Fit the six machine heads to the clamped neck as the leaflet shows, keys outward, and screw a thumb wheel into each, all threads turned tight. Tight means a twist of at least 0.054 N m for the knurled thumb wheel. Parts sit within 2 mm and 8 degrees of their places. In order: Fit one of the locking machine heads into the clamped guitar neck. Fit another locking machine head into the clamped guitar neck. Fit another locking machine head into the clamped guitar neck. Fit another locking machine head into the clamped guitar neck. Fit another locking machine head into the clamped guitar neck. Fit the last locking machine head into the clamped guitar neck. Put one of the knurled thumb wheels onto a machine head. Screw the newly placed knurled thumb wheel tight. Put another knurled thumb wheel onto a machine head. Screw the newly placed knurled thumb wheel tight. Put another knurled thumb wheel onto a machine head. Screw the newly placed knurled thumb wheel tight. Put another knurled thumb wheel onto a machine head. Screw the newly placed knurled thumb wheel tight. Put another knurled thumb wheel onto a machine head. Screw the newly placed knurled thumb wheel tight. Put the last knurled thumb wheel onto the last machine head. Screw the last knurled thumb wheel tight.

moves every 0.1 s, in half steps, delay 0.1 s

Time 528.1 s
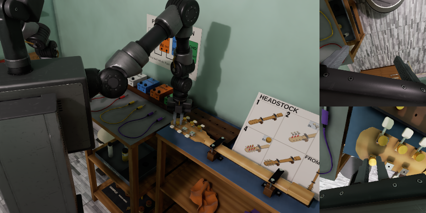C532 R528686513499600500597500474018e523554507 L380657527500600500406500467110e342550489

R500500500500626500500
R500500500500626500500e507500491
R500498500500628500500
R500498500500628500500e505500495
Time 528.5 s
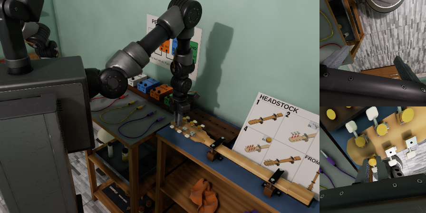C532 R528687513500600500541500409018e525554505 L381657527500600500406500467110e342550489

R500500500500628500500
R500500500500628500500
R500500500500628500500e507502493
R500500500500626500500
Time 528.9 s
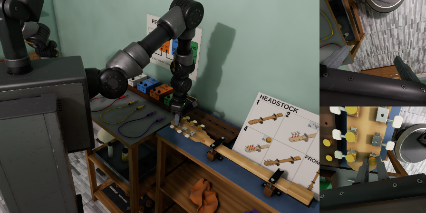C532 R528687513500600500454500411018e526555503 L380657527500600500406500467110e342550489

R500500500500628500500
R500500500500630500500e507502491
R500498500500628500500
R498498500500618500500
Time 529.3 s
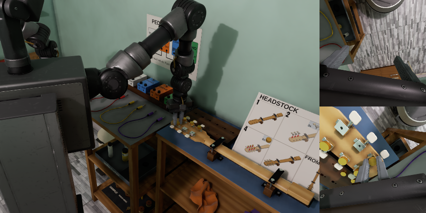C532 R528687513500600500402500480018e528555501 L381657527500600500406500467110e342550489

R498500500500580500500
R498500498500534500500
hold
hold
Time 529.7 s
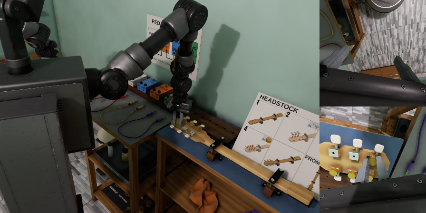C532 R528686513500600500406500535018e529555500 L381657527500600500406500467110e342550489

hold
hold
R498500500500500500513
hold
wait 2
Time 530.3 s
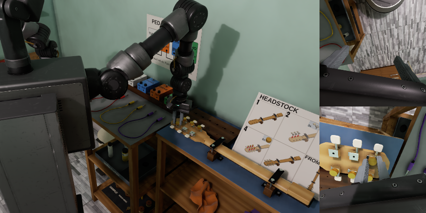C532 R528687513500600500406500535028e529555500 L381657527500600500406500467110e342550489

hold
hold
R500494500500492500500
R500488500500478500500e488488502
R504480503500454500500e484480502
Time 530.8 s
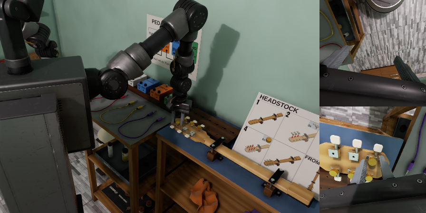C532 R528686513500600500406500534031e529555500 L381657527500600500406500467110e342550489

R509474507500426500500e480476501
R520474517500402500500e484478502
R530484527500392500500e487492508
R541494536500386500500e492504515
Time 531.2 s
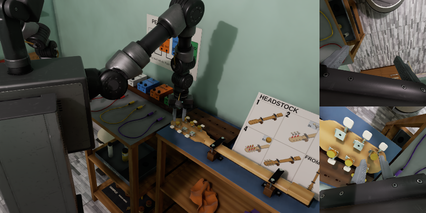C532 R529682515500600500401500487031e525551500 L380657527500600500406500467110e342550489

R547502541498386500500e493512521
R548504543500384500500e494516525
R548504545500384500500e492520529
R546508543500384500500e491524531
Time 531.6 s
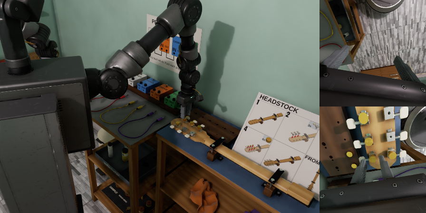C532 R539681523500600500440500420031e524552504 L381657527500600500406500467110e342550489

R545514541500384500500e493532535
R541524536502388500500e495538538
R538532532502396500500
R527538524500418500500
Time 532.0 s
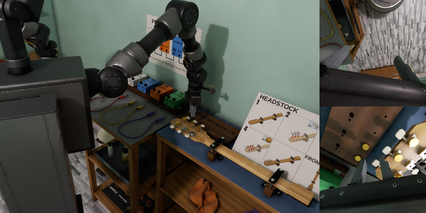C532 R548684531500600499516500401031e522559511 L380657527500600500406500467110e342550489

R518540515500446500500
R509534507502472498500
R504524503502488498500
R500512502
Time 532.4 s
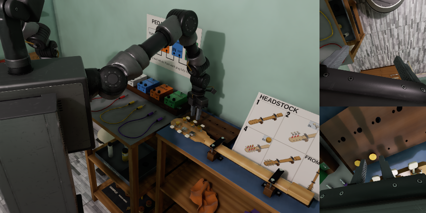C532 R552692534500600499555500417031e524567516 L381657527500600500406500467110e342550489

hold
hold
hold
R498508498
R498518498
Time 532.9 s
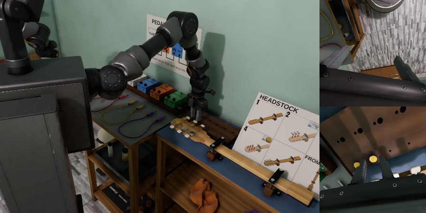C532 R552694535500600500557500418031e524569516 L380657527500600500406500467110e342550489

R498522498
R498520498
R500512498
hold
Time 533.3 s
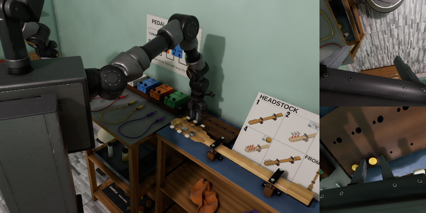C532 R552698534500600500557500418031e525572516 L381657527500600500406500467110e342550489

hold
R498500500500500500469
R498500500
hold
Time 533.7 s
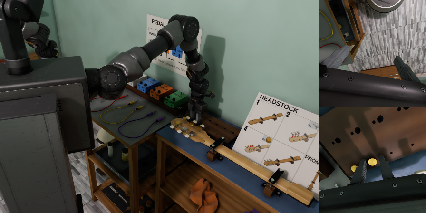C532 R552698534500600500557500418031e526572516 L380657527500600500406500467110e342550489

hold
hold
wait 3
R500492500
R500480500500498500500
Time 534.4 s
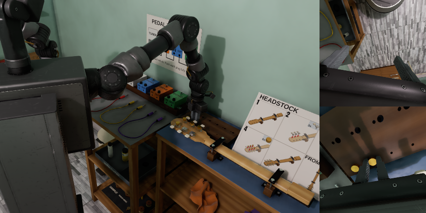C532 R552698534500600500557500418018e526572516 L381657527500600500406500467110e342550489

R497466495500484500500e484472502
R495454491500466500500e473462506
R492448487500436500500e464458509
R488446482500412500500e460458510
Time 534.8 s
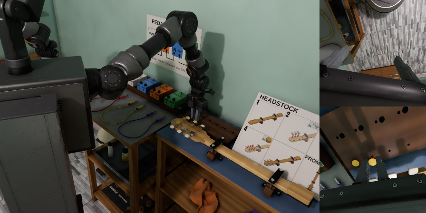C532 R551692533500600500566500425018e523567517 L381657527500600500406500467110e342550489

R487448476500396500500e456460512
R486450474500390502500e458464512
R483460467498386502500e460472512
R481472463498386500500e473474502
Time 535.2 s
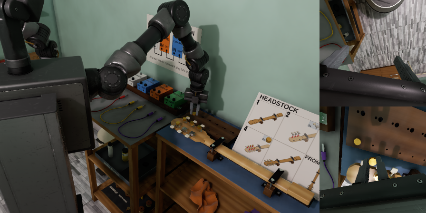C532 R549682529500600500599500483018e514559519 L380657527500600500406500467110e342550489

R476484456500386500500e486480496
R475492450500386502500
R472496445500384502500e497486490
R471498447500384500500e500486488
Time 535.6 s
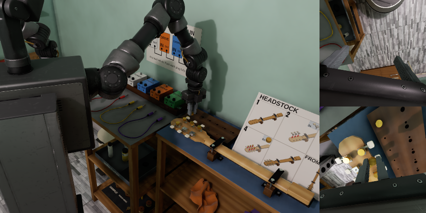C532 R544678521500600500581500559018e510555519 L380657527500600500406500467110e342550489

R471496449500384500500e495488495
R471496447498386500500e491496505
R474502454498400500500e495502505
R479510463500418500500e503510505
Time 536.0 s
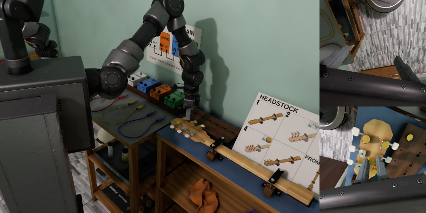C532 R539677510500600500514500599018e509552518 L381657527500600500406500467110e342550489

R487522476500448500500
R494530487500474502500
R499526496
R500518500500498500500
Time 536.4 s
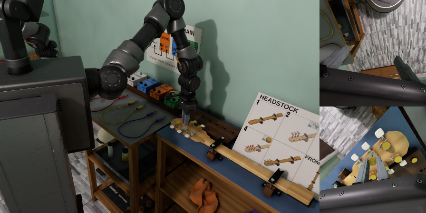C532 R536681505500600500474500596018e511556519 L380657527500600500406500467110e342550489

hold
R498502500
hold
hold
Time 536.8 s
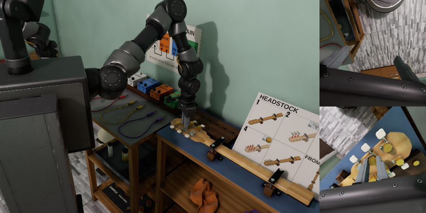C532 R536683505500600500473500596018e512557520 L381657527500600500406500467110e342550489

hold
R500502500
R500504500
R500508500
R500510500
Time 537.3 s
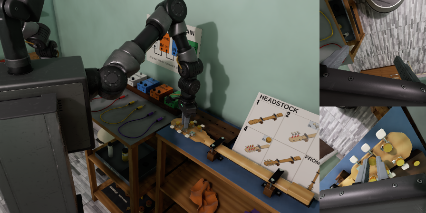C532 R536684505500600500473500596018e512558520 L381657527500600500406500467110e342550489

R500510498
R500508498
hold
R500502500
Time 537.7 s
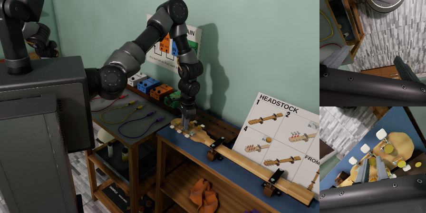C532 R536686505500600500473500596018e514559520 L381657527500600500406500467110e342550489

hold
hold
hold
R500502500500548500505e500500500
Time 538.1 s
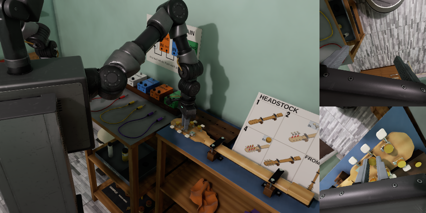C532 R536686505500600500473500596018e514560520 L380657527500600500406500467110e342550489

R500502500500598500500
R500502500500626500500e507496491
R500502500500628500500
R498502500500630500500e507496491
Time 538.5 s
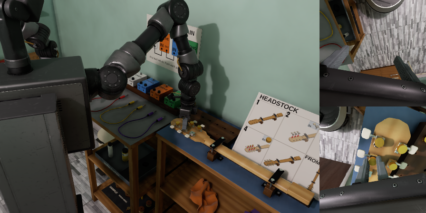C532 R536686505500600500537500593018e514559519 L380657527500600500406500467110e342550489

R498502500500628500500
R498502500500630500500e507496493
R500502500500630500500
R500502500500630500500e507498493
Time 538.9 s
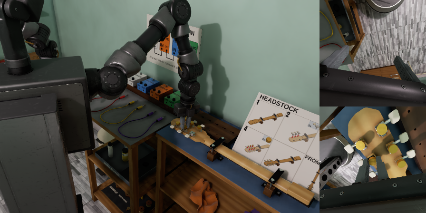C532 R536686505500600500596500530018e516558517 L381657527500600500406500467110e342550489

R500502500500630500500
R500502500500630500500
R500502500500628500500e507498491
R500502500500628500500
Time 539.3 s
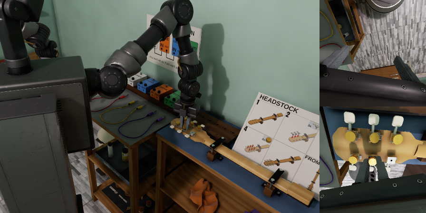C532 R536686505500600500583500444018e518557514 L380657527500600500406500467110e342550489

R500502500500630500500e507498493
R500502500500630500500
R500502500500630500500e510498489
R500502500500630500500
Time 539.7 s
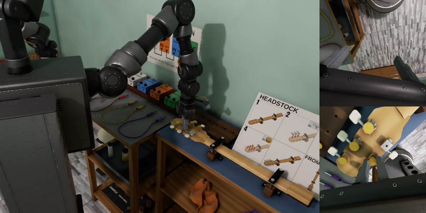C532 R536686505500600500508500400018e519556512 L380657527500600500406500467110e342550489

R500502500500630500500e507500491
R500502500500628500500
R500502500500628500500e509500491
R500502500500630500500
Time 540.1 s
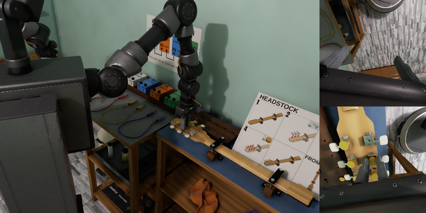C532 R536686505501600500427500432018e521555510 L380657527500600500406500467110e342550489

R500502500502630500500e510500489
R500502500502628500500
R500502500500620500500e507502491
R498502500500578502500
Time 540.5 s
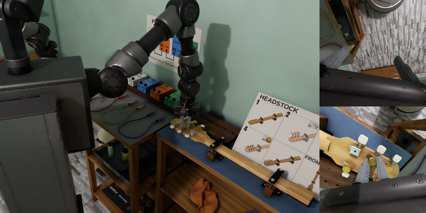C532 R536686505500600500401500514018e523555508 L380657527500600500406500467110e342550489

R498502500500534500500
hold
hold
hold
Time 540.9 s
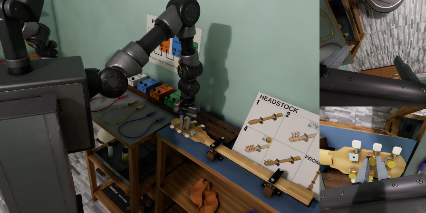C532 R536686505501600500408501539018e523554507 L381657527500600500406500467110e342550489

R498502500500498502510
hold
hold
hold
R500500498500472500500
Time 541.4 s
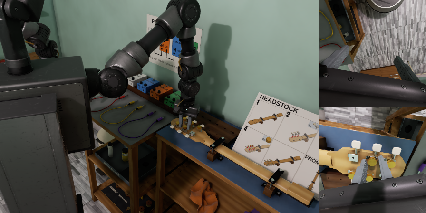C532 R536686505500600500408500538028e523555507 L381657527500600500406500467110e342550489

R500500498500426500500e495502509
R500500500500388500500
R500498500500374500500e490502513
R500498500500370500500
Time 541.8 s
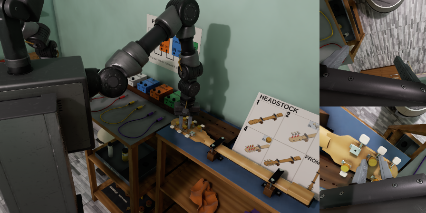C532 R536686505500600500401500485028e523555508 L380657527500600500406500467110e342550489

R500500500500372500500e490504513
R500500500502372500500
R500500500500372500500e490504515
R498498500500370500500
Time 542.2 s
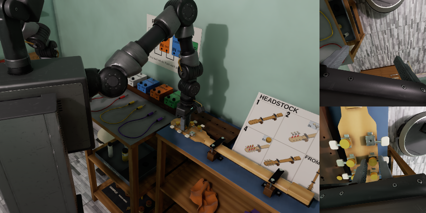C532 R536686505500600500450500413028e521556510 L381657527500600500406500467110e342550489

R500498500500372500500e488504514
R500500500500372500500
R500500500500370500500e490506513
R498500500500372500500
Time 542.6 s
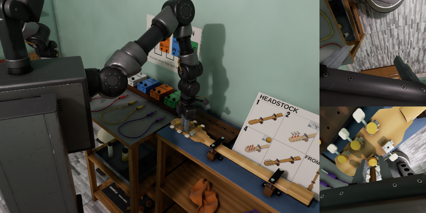C532 R536686505500600500537500407028e519556513 L380657527500600500406500467110e342550489

R500498500500372500500e490504513
R500498500500372500500
R500498500500372500500e490506513
R500500500500372502500
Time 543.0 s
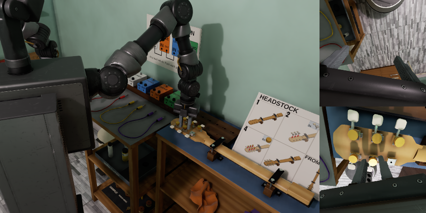C532 R536686505500600500596500471028e517557515 L381657527500600500406500467110e342550489

R500500498500372500500e492508513
R500500498500372500500
R500500498500372500500e492506511
R498500500500372502500
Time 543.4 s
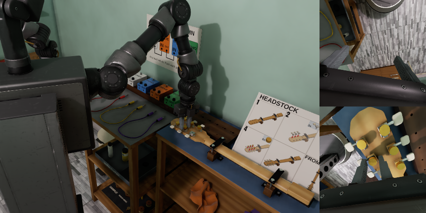C532 R536686505500600500582500557028e516558517 L381657527500600500406500467110e342550489

R500498500500372500500e490506511
R500498500500372500495
R500500500500372500500e490508513
R498500500500400500500
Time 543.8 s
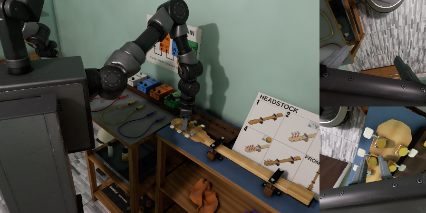C532 R536686505500600500507500600028e514559519 L381657527500600500406500467110e342550489

R500500500500448500500
R500498500500484500495
hold
R498500500500500500495
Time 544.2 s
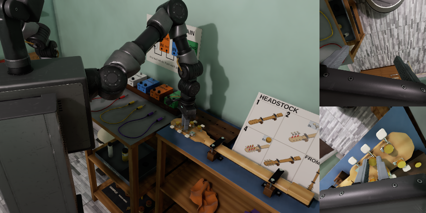C532 R536686505500600500472500596019e513560520 L381657527500600500406500467110e342550489

hold
hold
hold
R500500498500550500500e502500498
R500500498500600500500
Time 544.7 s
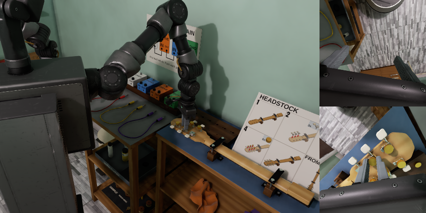C532 R536686505500600500474500597018e513560520 L381657527500600500406500467110e342550489

R500500498500628500500e510494489
R498500500500630500500
R498500500500630500500e507496491
R498500500500628500500
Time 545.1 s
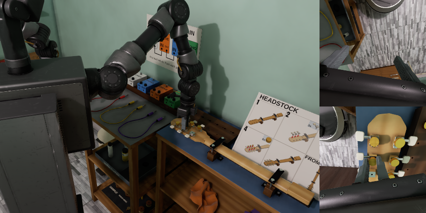C532 R536686505500600500557500582018e515559518 L381657527500600500406500467110e342550489

R500500498500628500500e507496491
R498500500500628500500
R498500500500628500500e507498491
R498500500500628500500
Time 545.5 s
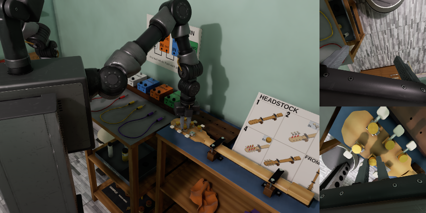C532 R536686505500600500600500507018e516558516 L381657527500600500406500467110e342550489

R498500500500628500500e510500489
R500500500500628500500
R500500500500628500500e507498491
R500500500500628500500
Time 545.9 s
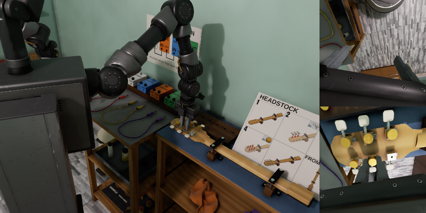C532 R536686505500600500568500427018e518557514 L381657527500600500406500467110e342550489

R498500498500630500500e507498491
R498500498500628500500
R498500498500628500500e507498491
R498502500500628500500
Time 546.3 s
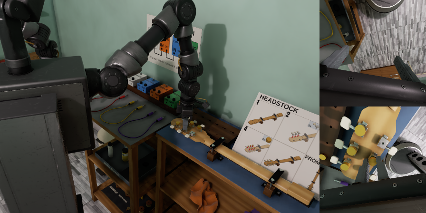C532 R536686505500600500485500401018e520556512 L381657527500600500406500467110e342550489

R498502500500628500500e507500491
R498502500500628500500
R500502500500630500500e507498491
R500502500500630502500
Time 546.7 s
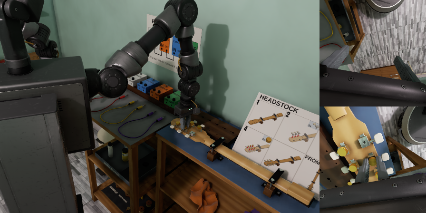C532 R536686505501600500413501450018e521555509 L380657527500600500406500467110e342550489

R500502498500628500500e509500491
R500502498500620500500
R500502498500578500500
hold
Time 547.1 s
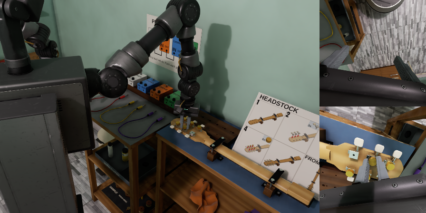C532 R536686505500600500405500532018e523555507 L380657527500600500406500467110e342550489

R498502498500506500500
hold
hold
R500502500498498502510
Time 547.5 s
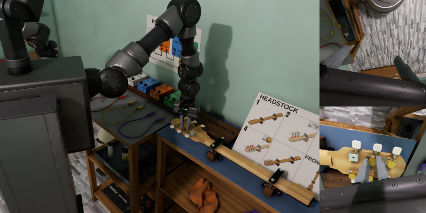C532 R536686505500600501408500538018e524555506 L381657527500600500406500467110e342550489

R500502500498498500509
R500502498500500500500
hold
R500498500500472500500e495500507
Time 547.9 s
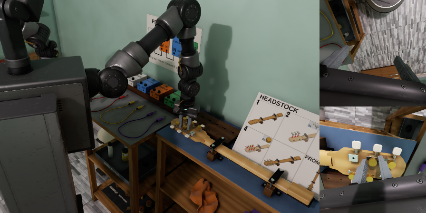C532 R536687505500600500408500539027e524555506 L380657527500600500406500467110e342550489

R500498500500424500500
R500498500500388500500e488502514
R498500500500374500500
R500500500500372500500e488502514
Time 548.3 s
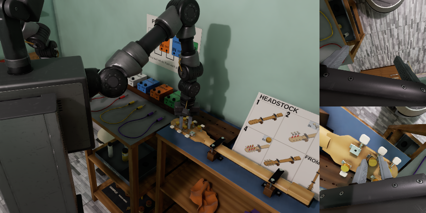C532 R536687505500600500401500485027e523555508 L381657527500600500406500467110e342550489

R500498500500370500500
R500498500500372500500e490502513
R498498500500370500500
R500500500500372500500e492504513
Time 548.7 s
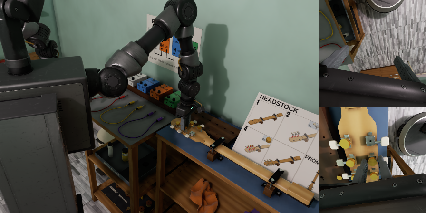C532 R536686505500600500450500413027e521556510 L381657527500600500406500467110e342550489

R500500500500372500500
R500500500500372500500e490504513
R498500500500370500500
R500500498500372500500e490506513
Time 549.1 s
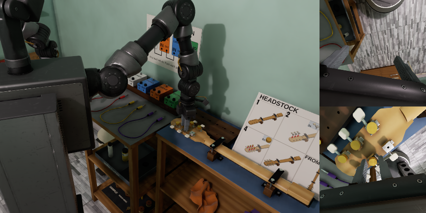C532 R536686505500600500538499407027e519556512 L381657527500600500406500467110e342550489

R500498500500372500500
R500498500500372500500e492506511
R498498500500372502500e492506511
R500500500500372502500
